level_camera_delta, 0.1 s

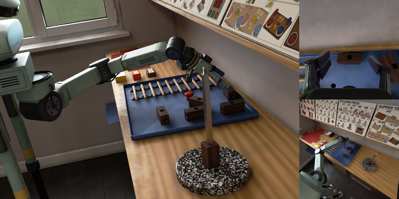R 239 487 1234, 74 67 5, 7 0 -100, 102. Base. Camera 564, -5 39 92, 99 13 0

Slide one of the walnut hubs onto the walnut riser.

R502505500 B500500500
